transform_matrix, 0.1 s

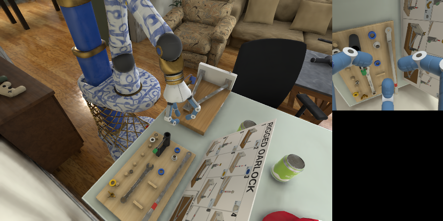R 476 -189 945, 31 -14 -94, 69 -64 32, 36, tips 0 -31 135, 20 12 131, -20 12 131. Base. Camera 606 -550 1407, -32 59 -74, 87 49 2
matrix: 0.649 0.695 0.311 0.476 0.754 -0.642 -0.137 -0.189 0.104 0.323 -0.941 0.945; gripper: 0.036; thumb: 0.000 -0.031 0.135; index: 0.020 0.012 0.131; middle: -0.020 0.012 0.131
base: 0.000 0.000 0.000

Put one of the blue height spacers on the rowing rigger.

matrix: 0.640 0.748 0.174 0.477 0.766 -0.638 -0.076 -0.195 0.055 0.182 -0.982 0.908; thumb: 0.000 -0.027 0.132; index: 0.023 0.014 0.132; middle: -0.023 0.014 0.132
